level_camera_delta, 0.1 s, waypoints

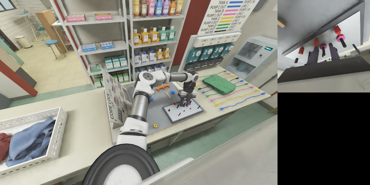R 351 587 418, 0 94 -34, 100 0 1, 35. Base. Camera 630, 0 73 68, 100 0 0

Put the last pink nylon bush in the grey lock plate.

R499471500500499501501 B500500500
